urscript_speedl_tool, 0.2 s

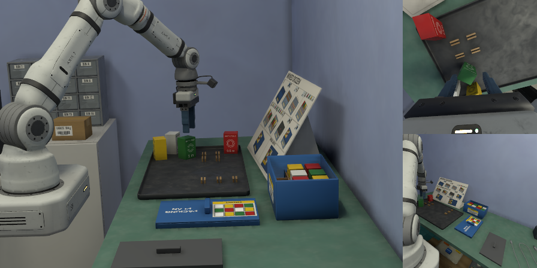R -57 409 1953, 0 100 0, -24 0 -97, 60. Base. Camera 520, -1 22 98, 100 4 0

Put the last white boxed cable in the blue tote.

speedl(in_tool([-0.163, -0.157, 0.005, -0.01, 0.02, 0.07]), a=5)
rq_move(116)
set_base([0.000, 0.000, 0.00])
